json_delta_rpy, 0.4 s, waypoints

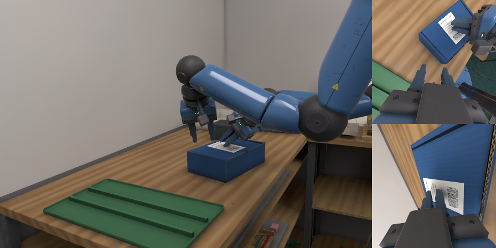R 602 2 94, 71 -1 -71, -71 0 -71, 12. L 546 195 164, 21 -45 -87, -80 -59 11, 41. Base. Camera -20 882 394, 66 -72 -21, -74 -67 -3

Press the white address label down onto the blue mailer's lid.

{"right": {"position": {"x": -3.1, "y": -0.1, "z": 7.6}, "rotation": {"roll": 0.0, "pitch": 0.2, "yaw": 0.0}}, "left": {"position": {"x": 0.5, "y": 0.0, "z": -0.6}}, "base": {"forward": 0.1, "left": 0.0, "turn_left": 0.0}}
